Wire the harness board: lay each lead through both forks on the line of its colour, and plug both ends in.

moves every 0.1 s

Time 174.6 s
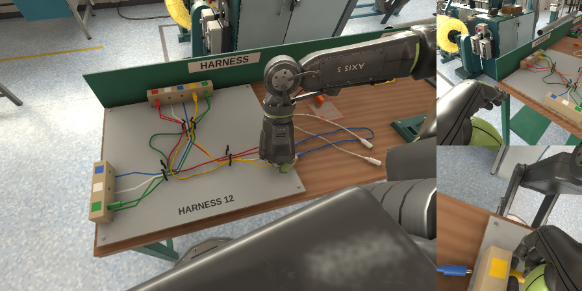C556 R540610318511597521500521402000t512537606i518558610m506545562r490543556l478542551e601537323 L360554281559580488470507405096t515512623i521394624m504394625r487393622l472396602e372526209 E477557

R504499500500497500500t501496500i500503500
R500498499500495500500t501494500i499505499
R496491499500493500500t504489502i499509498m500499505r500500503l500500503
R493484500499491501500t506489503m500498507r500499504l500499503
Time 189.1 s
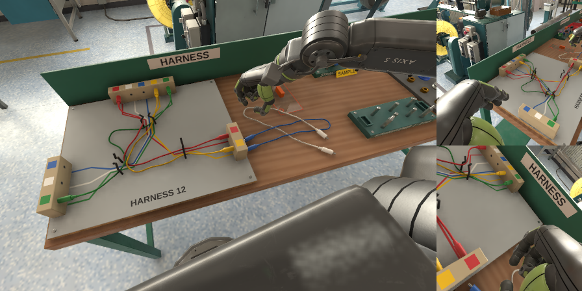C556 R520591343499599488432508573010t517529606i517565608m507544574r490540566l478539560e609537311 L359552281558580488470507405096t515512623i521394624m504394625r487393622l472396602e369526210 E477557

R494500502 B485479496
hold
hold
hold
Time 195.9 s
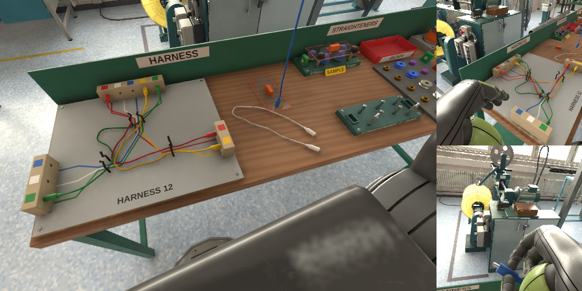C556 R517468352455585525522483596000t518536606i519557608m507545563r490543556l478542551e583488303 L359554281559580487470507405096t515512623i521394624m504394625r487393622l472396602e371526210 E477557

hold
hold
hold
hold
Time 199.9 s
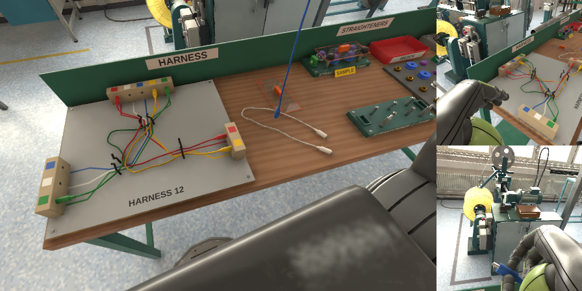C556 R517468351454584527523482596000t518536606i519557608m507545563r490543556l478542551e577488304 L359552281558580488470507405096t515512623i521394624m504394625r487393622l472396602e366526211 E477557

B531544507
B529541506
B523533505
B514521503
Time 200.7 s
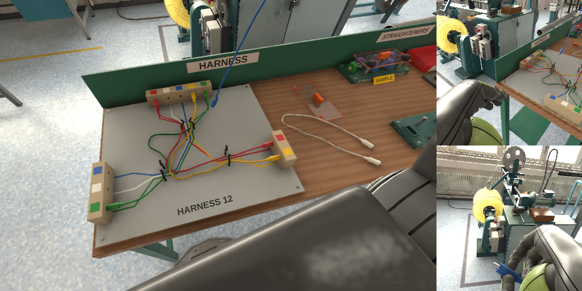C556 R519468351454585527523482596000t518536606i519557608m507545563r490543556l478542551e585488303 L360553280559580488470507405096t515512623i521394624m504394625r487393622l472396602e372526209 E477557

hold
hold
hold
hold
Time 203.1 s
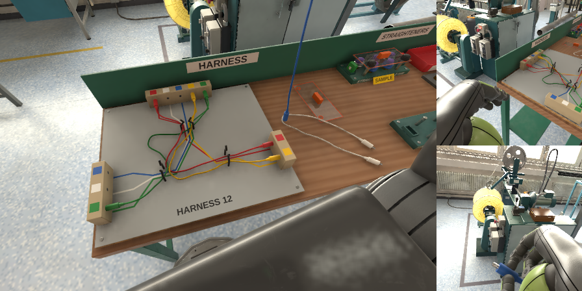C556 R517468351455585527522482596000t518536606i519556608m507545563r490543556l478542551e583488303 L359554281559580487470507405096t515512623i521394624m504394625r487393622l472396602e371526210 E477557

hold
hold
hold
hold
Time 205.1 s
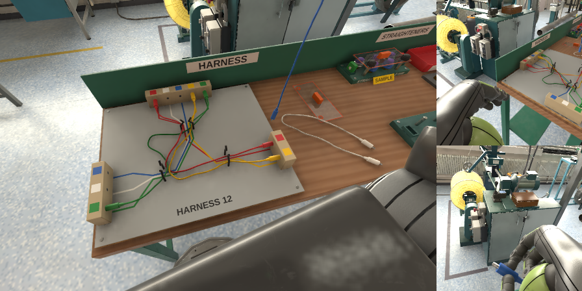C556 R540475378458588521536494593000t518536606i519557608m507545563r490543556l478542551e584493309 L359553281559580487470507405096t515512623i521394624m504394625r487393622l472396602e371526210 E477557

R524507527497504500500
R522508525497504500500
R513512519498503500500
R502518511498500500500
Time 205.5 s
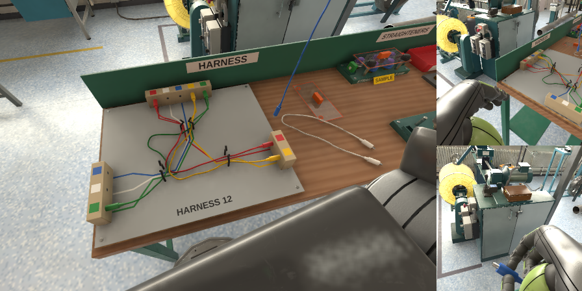C556 R548479389459589520540499591000t518536606i519557608m507545563r490543556l478542551e581495312 L359553281559580487470507405096t515512623i521394624m504394625r487393622l472396602e371526209 E477557

R487525501498498499500
R473532493499496499500e515514503
R464536487500494499500e516515502
R461538483499492498500e513515504
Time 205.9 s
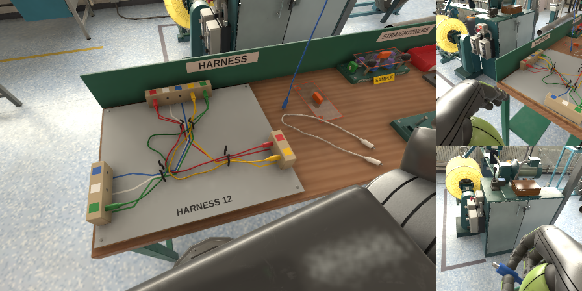C556 R537493387459590516535500594000t518536606i519557608m507545563r490543556l478542551e587500314 L359553280559580487470507405096t515512623i521394624m504394625r487393622l472396602e371526209 E477557

R462539480499491498500e510514505
R464540476498490498500
R468541473498489498500
R469540471498488498500
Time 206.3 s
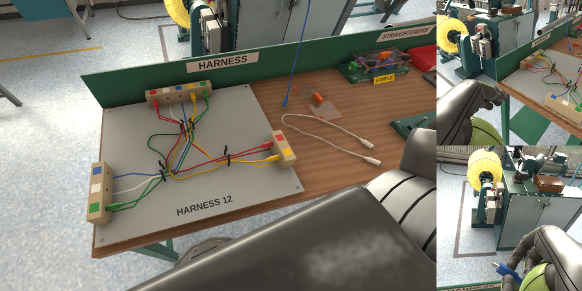C556 R521511377461592508521501598000t518536606i519557608m507545563r490543556l478542551e591507316 L359553280559580487470507405096t515512623i521394624m504394625r487393622l472396602e371526209 E477557

R470540469498488497500
R470541469498487497500
R471541470498487497500e500507505
R472542470498488497500e497504505
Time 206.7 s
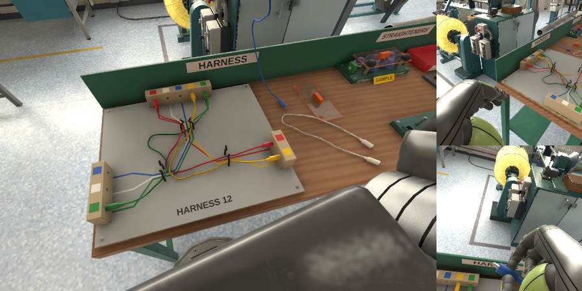C556 R507530363465594498502503600000t518536606i519557608m507545563r490543556l478542551e592511318 L359553280559580487470507405096t515512623i521394624m504394625r487393622l472396602e371526209 E477557

R473543469498488497500e495505507
R474543469499488497500i505478481e492506509
R475544470499489497500e489505511
R475545469499489497500e486504512
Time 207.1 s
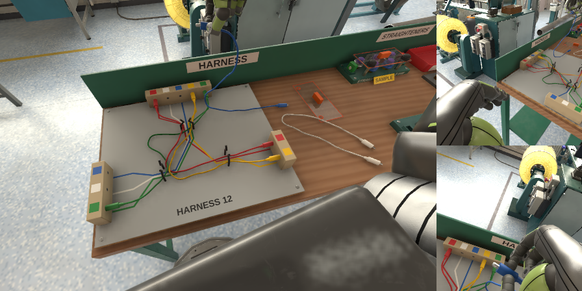C556 R495550350471595491485505599000t518536606i519557608m507545563r490543556l478542551e589513322 L359553281559580487470507405096t515512623i521394624m504394625r487393622l472396602e371526209 E477557

R476545469499489498500e483504513
R477546469498489498500e480506515
R480547470498490498500e477507516
R482549470499491498500e474510517
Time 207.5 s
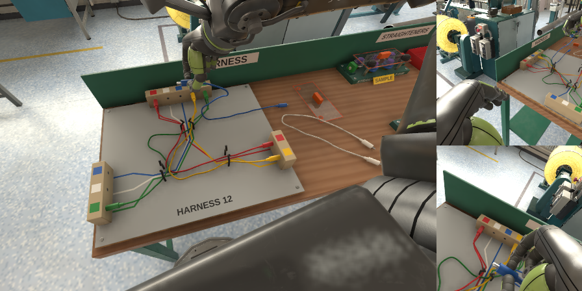C556 R484571336476596484469508595000t518536606i519556608m507545563r490543556l478542551e580516329 L359554281559580487470507405096t515512623i521394624m504394625r487393622l472396602e371526209 E477557

R483548470499492499500e471513517
R484548471499492499500e468516517
R486542474499493499500e467517515
R488537476499495500500e470517513
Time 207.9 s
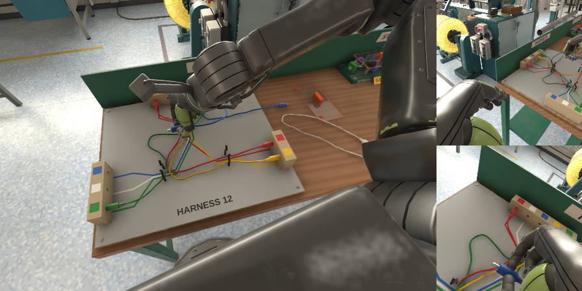C556 R477591323481596480458510590000t518536606i519556608m507545563r490543556l478542551e567522336 L359553281559580487470507405096t515512623i521394624m504394625r487393622l472396602e372526209 E477557

R492526482500497500500
R496515489500498500500
R499506495
hold
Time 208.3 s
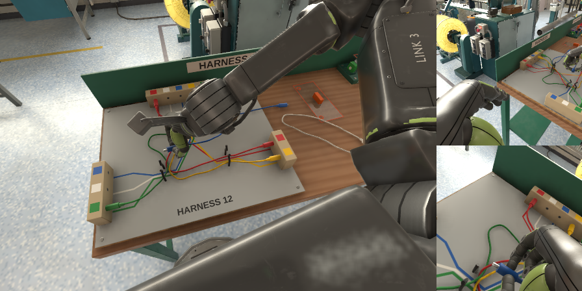C556 R474599318482596479455511589000t518536606i519556608m507545563r490543556l478542551e560526339 L360553281559580487470507405096t515512623i521394624m504394625r487393622l472396602e372526209 E477557

hold
hold
hold
hold
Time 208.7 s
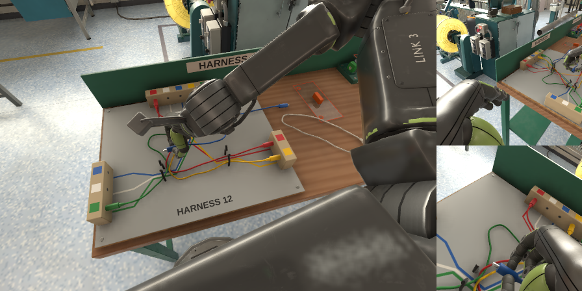C556 R474599318482596479455511589000t518536606i519556608m507545563r490543556l478542551e560526339 L360553281559580487470507405096t515512623i521394624m504394625r487393622l472396602e372526209 E477557

R500498501
hold
hold
hold
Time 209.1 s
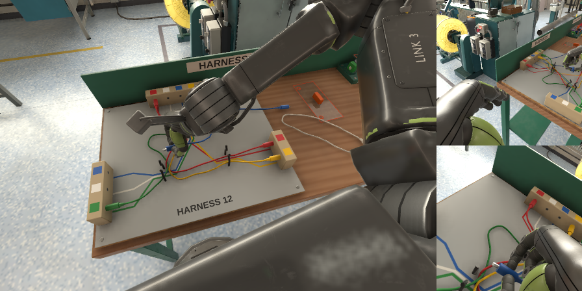C556 R474599318482596479455511589000t518536606i519556608m507545563r490543556l478542551e560526339 L360553281559580487470507405096t515512623i521394624m504394625r487393622l472396602e372526209 E477557

hold
hold
hold
R499501495501502501500
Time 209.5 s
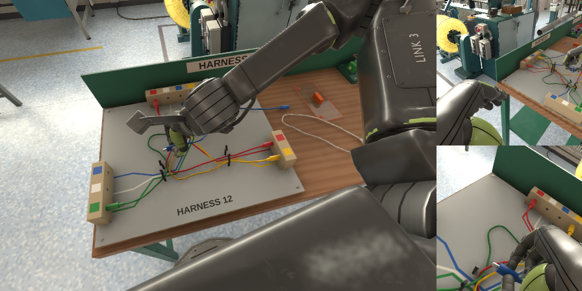C556 R474599318482596479455511589000t518536606i519556608m507545563r490543556l478542551e560526338 L360553281559580487470507405096t515512623i521394624m504394625r487393622l472396602e372526209 E477557

R496503490501504501500
R490504484502507501500
R484505480503509502500
R480506479502509502500
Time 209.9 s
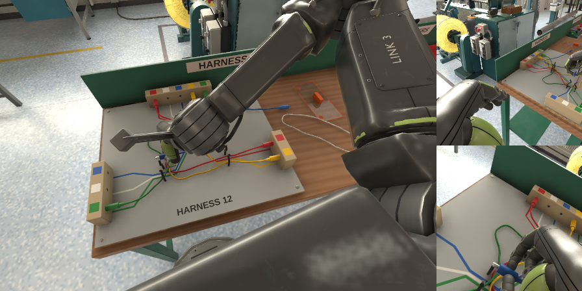C556 R470601314479596483462508592000t518536606i519556608m507545563r490543556l478542551e546528340 L359553281559580487470507405096t515512623i521394624m504394625r487393622l472396602e371526209 E477557

R479506482501508501500
R479506487
R481506490501502500500
R483506493
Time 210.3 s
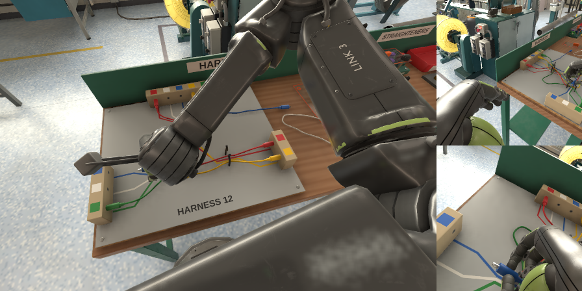C556 R460604307477596488471505596000t518536606i519556608m507545563r490543556l478542551e530531338 L360553281559580487470507405096t515512623i521394624m504394625r487393622l472396602e372526209 E477557

R484506494
R486506496499500501500
R487507497
R488508498499500500500t503521487i505478480
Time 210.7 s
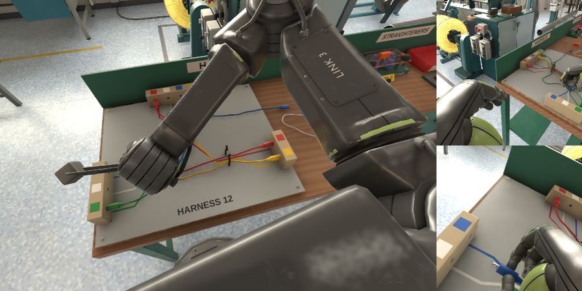C556 R454607305476596487472506596000t518536606i519556608m507545563r490543556l478542551e523535337 L360553281559580487470507405096t515512623i521394624m504394625r487393622l472396602e372526209 E477557

R488507500499499498500
R487505504499499496500
R487503507499499495500
R488500509499498494500
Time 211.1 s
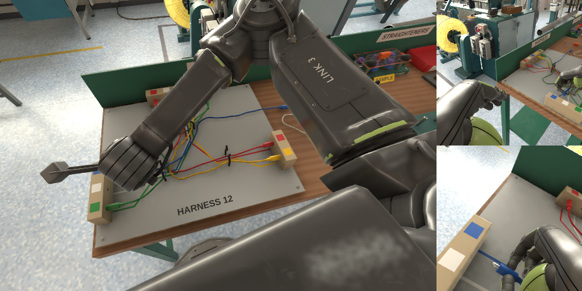C556 R447610306481597486471508595000t518536606i519556608m507545563r490543556l478542551e519536335 L360553281559580487470507405096t515512623i521394624m504394625r487393622l472396602e372526209 E477557

R490499509499498494500
R493498507500499495500
R496498505500499497500
hold
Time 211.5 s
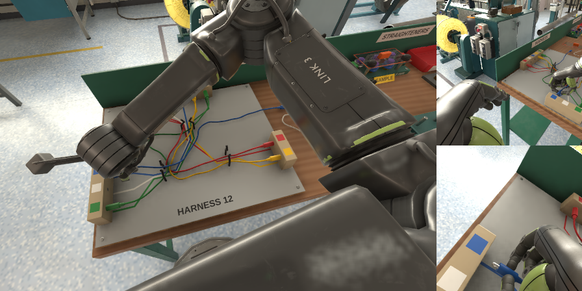C556 R443611310489598484470512595000t518536606i519556608m507545563r490543556l478542551e516535334 L360553281559580487470507405096t515512623i521394624m504394625r487393622l472396602e372526209 E477557

hold
hold
hold
R499500500500501499500
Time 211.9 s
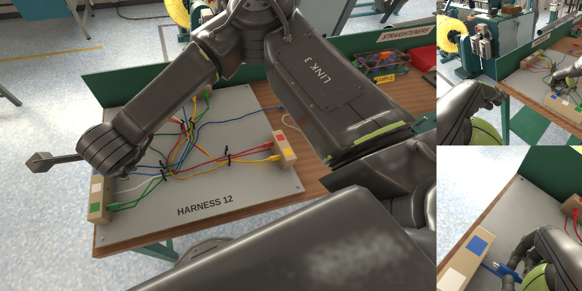C556 R443611310490598484470512595000t518536606i519556608m507545563r490543556l478542551e516535334 L360553281559580487470507405096t515512623i521394624m504394625r487393622l472396602e372526209 E477557

R496501499
R494501498501500499500
R493501499501501499500e490506496
R493500498e491511497
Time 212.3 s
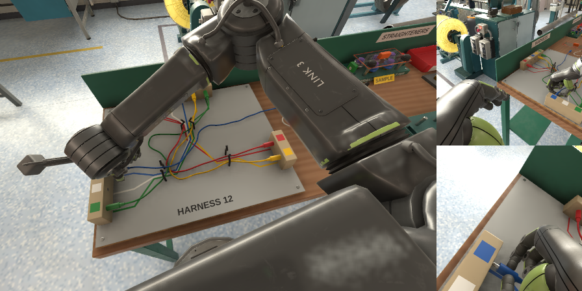C556 R440612310492598485471512595000t518536606i519556608m507545563r490543556l478542551e513536333 L360553281559580488470507405096t515512623i521394624m504394625r487393622l472396602e372526209 E477557

R493499497500503500500e491514497
R493499496500505501500e489512495
R491499495500506501500e488510494
R490499495500506501500e488513494
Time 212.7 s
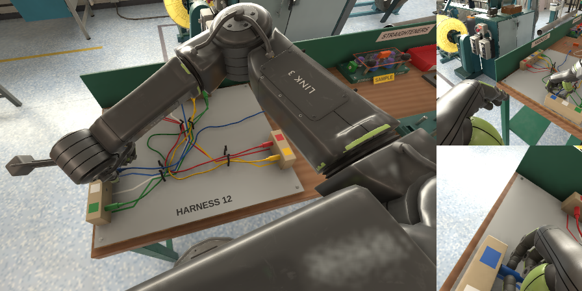C556 R437612309491599486479512597000t516536606i519557608m507545563r490543556l478542551e509541331 L359553281559580487470507405096t515512623i521394624m504394625r487393622l472396602e371526209 E477557

R488499494500507501500e487512493
R488499493500505501500t506522485i505478483e489511494
R491499494500504500500e491511495
R491499495
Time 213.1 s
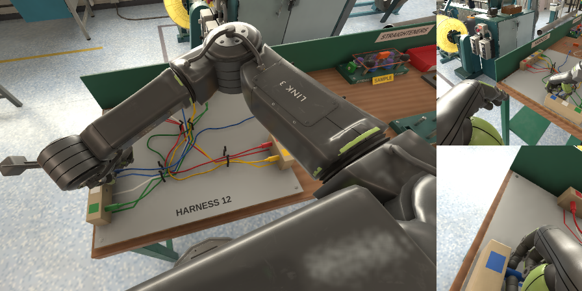C556 R435612308489599487487512598000t513536605i518557608m507545563r490543556l478542551e506546330 L359554280559580487470507405096t515512623i521394624m504394625r487393622l472396602e371526209 E477557

hold
R492499495
hold
Rt506516490i504482488
R492499496t502506498i501493497e497504498
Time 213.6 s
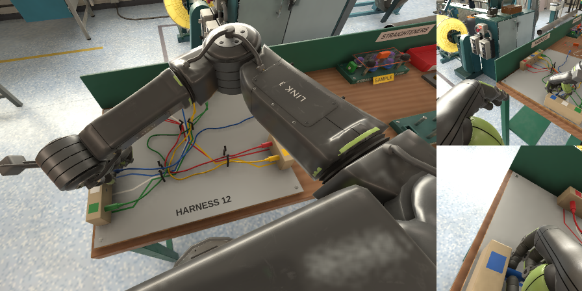C556 R435612308489599487487512598000t513537605i518557608m507545563r490543556l478542551e505547330 L359553281559580487470507405096t515512623i521394624m504394625r487393622l472396602e371526209 E477557

R493499496499498501500t500499500i500501500e500508500
R496499497499496500500t501496501i500503500e502508501
R501500499500495499500t502494501i500505499e504509502
R505498502501495500500t503491501i499507499m500499505r500500503l500499504
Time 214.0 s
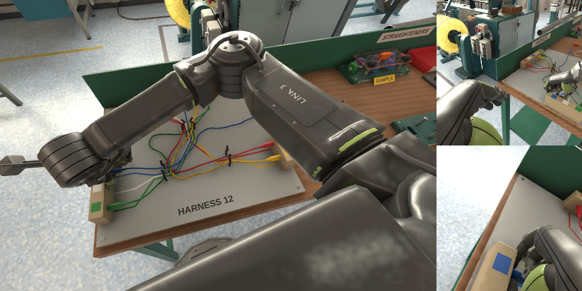C556 R435612308490598486482512598006t513532606i518561608m507545563r490543556l478542551e508550331 L360554281559580488470507405096t515512623i521394624m504394625r487393622l472396602e372526210 E477557

R508495504500496501500t504495501i499507500m500498507r500499504l500499503e509504505
R511488505t504499501i499505500m499499509r500498507l501498506e509500505
R514480506500502500500i500501500r500499504l500499503e509494505
R519472509501510500500i500499500m500501504r499500504l500500503
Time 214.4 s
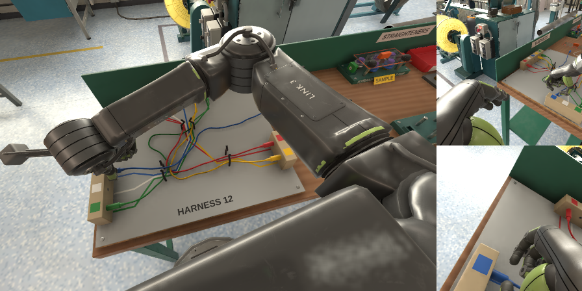C556 R439606311489598486483512598011t517529607i517567608m506543572r490541562l478540557e513549333 L360553281559580487470507405096t515512623i521394624m504394625r487393622l472396602e372526209 E477557

R526471513501519500500i500498500r500500502l500500502
R532477517501526499500m500500502r500500502e510475504
R537484520501531499500r500500502e511463502
R540491522501534499500r500500502l501500501e512460500
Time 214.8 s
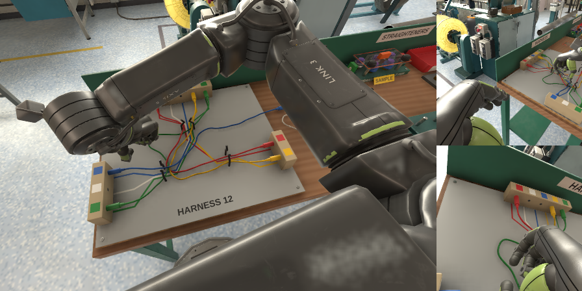C556 R453597319485599493523510597010t517529607i517565608m506543574r490541565l478539558e519538335 L360554281559580487470507405096t515512623i521394624m504394625r487393622l472396602e372526209 E477557

R541496522501535498500r500499501e511465498
R541498523501536498500r500499501e512471498
R542499523500536499500e516476499
R541499523500535499500e518487502
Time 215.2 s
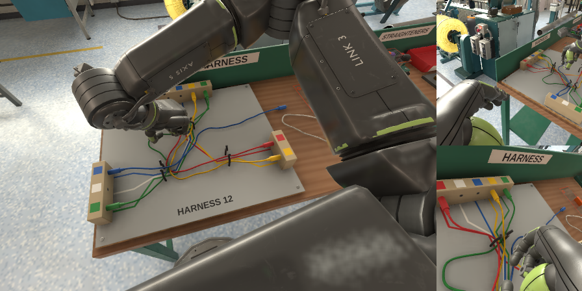C556 R471596329485599502570509571010t517529607i517565608m506543574r490540566l479540559e526525335 L360553281559580488470507405096t515512623i521394624m504394625r487393622l472396602e372526209 E477557

R541499523500535498500e519495504
R541500523500535498500e519489501
R541500523500535498500e518481497
R540499523500535498500e520487499
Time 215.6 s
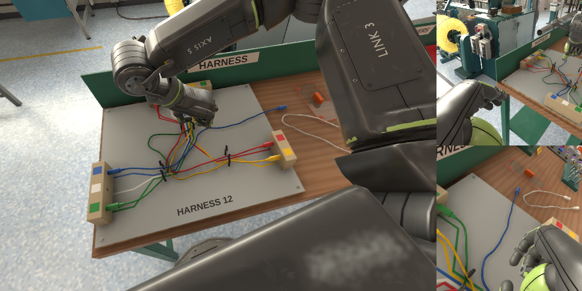C556 R487596338490599508595507532010t517529607i517565608m506543574r490540566l479540559e535520336 L360553281559580487470507405096t515512623i521394624m504394625r487393622l472396602e372526209 E477557

R540498523500534498500e524498503
R541499523499534498500
R541499524499535499500
R540499524499534499500
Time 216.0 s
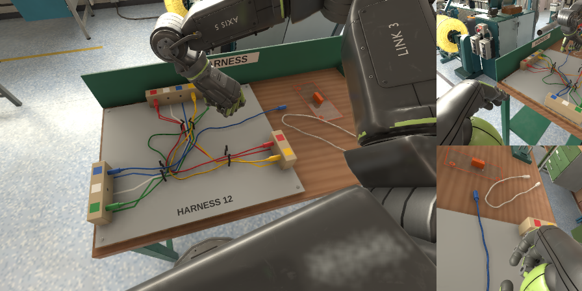C556 R506596350498599510596504473010t517529607i517565608m506543574r490540566l479540559e547521337 L360553281559580488470507405096t515512623i521394624m504394625r487393622l472396602e372526209 E477557

R541499524499534498500
R540501523499534499500
R540503523499535499500
R541507523499535499500e522511500
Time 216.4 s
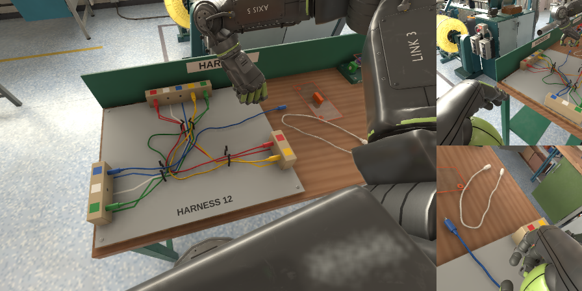C556 R524597360505600507569501427010t517529607i517565608m506543574r490540566l479540559e560525338 L360553280559580488470507405096t515512623i521394624m504394625r487393622l472396602e372526209 E477557

R541512524499534500500
R536515521499530500500
R531516518499526500500
R522512512499518500500
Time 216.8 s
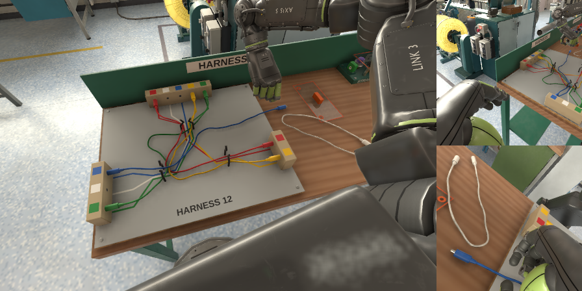C556 R537603368508600503535500406010t517529607i517565608m506543574r490540566l479540559e567532338 L359553280559580488470507405096t515512623i521394624m504394625r487393622l472396602e371526209 E477557

R515507507500511500500
R507503503501505500500
hold
hold
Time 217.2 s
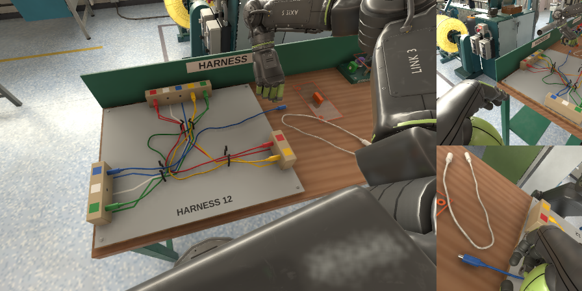C556 R541605370508600502525500403010t517529607i517565608m506543574r490540566l479540559e569534338 L359553280559580487470507405096t515512623i521394624m504394625r487393622l472396602e371526209 E477557

R501499499
hold
R504503499500498500500
R508506500500496500500
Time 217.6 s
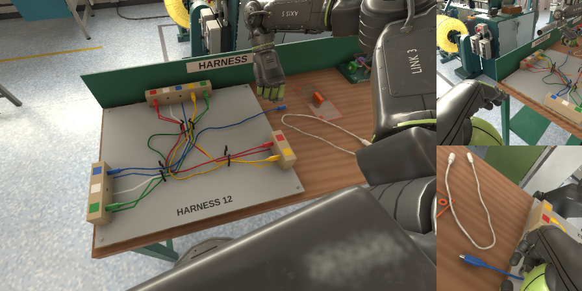C556 R542606370508600502527500404010t517529607i517565608m506543574r490540566l479540559e569534338 L359553280559580487470507405096t515512623i521394624m504394625r487393622l472396602e372526209 E477557

R512510500500494500500
R514512500500492500500
R513511499500493500500
R510507499500495500500
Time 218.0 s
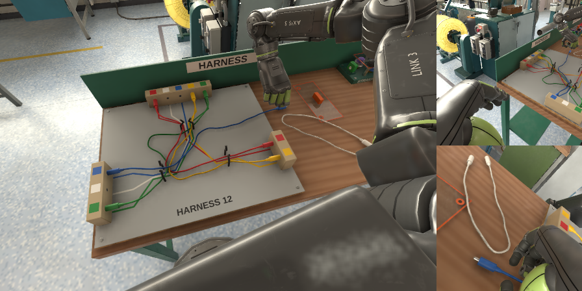C556 R547611370508600503537500407010t517529607i517565608m506543574r490540566l479540559e571536338 L359553280559580487470507405096t515512623i521394624m504394625r487393622l472396602e371526209 E477557

R506504500
R502501500
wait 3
R501499499
hold
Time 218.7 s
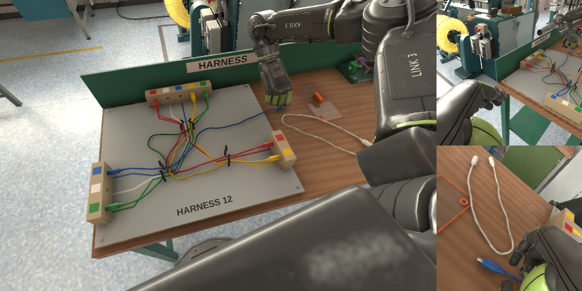C556 R547612370508600503538500407010t517529607i517565608m506543574r490540566l479540559e572536338 L359553280559580487470507405096t515512623i521394624m504394625r487393622l472396602e371526209 E477557

R501499498
hold
hold
hold
R505504500499500504500
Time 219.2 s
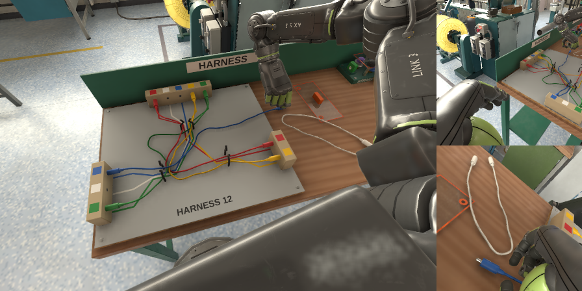C556 R547612370508600503538500407010t517529607i517565608m506543574r490540566l479540559e572536337 L359553280559580487470507405096t515512623i521394624m504394625r487393622l472396602e371526209 E477557

R510508499498500507500
R513513499497501508500
R512516499497501508500
R508513499498501506500
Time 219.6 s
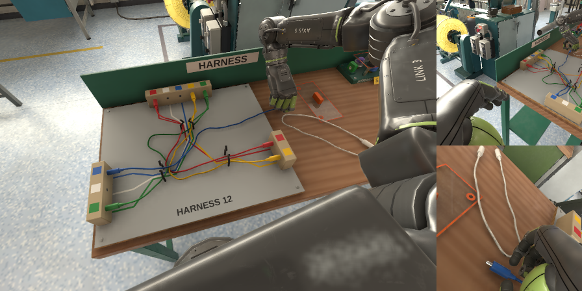C556 R551616370499600500537500407010t517529607i517565608m506543574r490540566l479540559e576540336 L359553280559580487470507405096t515512623i521394624m504394625r487393622l472396602e371526209 E477557

R504508499
R501503499
hold
hold
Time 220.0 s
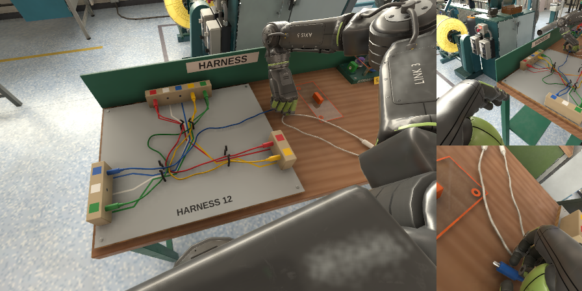C556 R552619370495600498536500407010t517529607i517565608m506543574r490540566l479540559e577541336 L359553280559580487470507405096t515512623i521394624m504394625r487393622l472396602e371526209 E477557

hold
hold
R501498500500499500500
hold
R501498499
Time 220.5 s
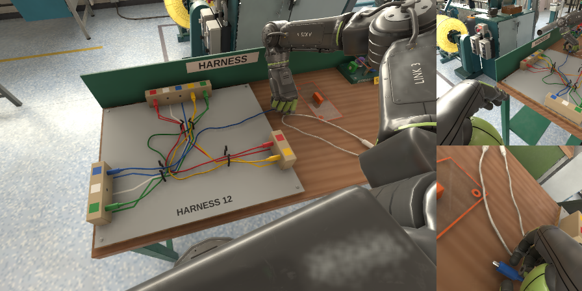C556 R552619370495600498537500407010t517529607i517565608m506543574r490540566l479540559e577541336 L359553280559580487470507405096t515512623i521394624m504394625r487393622l472396602e371526209 E477557

hold
hold
hold
R501501499t501505500i501495500
R501502499
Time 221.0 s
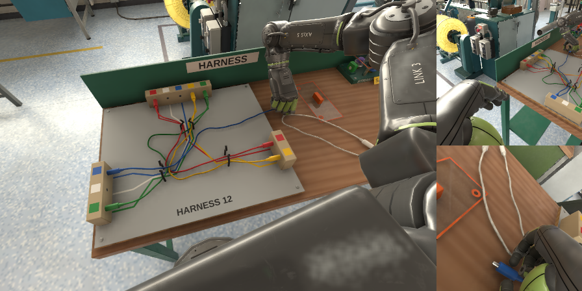C556 R552619370495600498537500407007t517531607i518563608m506543574r490540566l479540559e577541336 L359553280559580487470507405096t515512623i521394624m504394625r487393622l472396602e371526209 E477557

Ri500495500
R500498500i500495500
R500491500500498500500i501495500
R500484499500494499500t500497499i500499499
